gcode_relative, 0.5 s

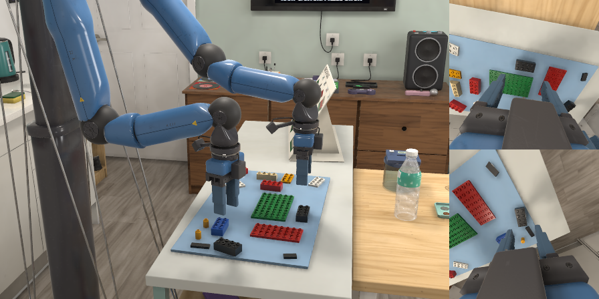R 461 -231 136, 1 -1 -100, -30 -96 1, 45. L 612 7 134, 0 0 -100, 2 -100 0, 77. Base. Camera 783 -1384 700, -25 91 -33, 96 26 -2

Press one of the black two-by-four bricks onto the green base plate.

T1 G91 G1 X-1.8 Y9.0 Z-3.9 A0.2 B0.4 C-0.9 S45.0
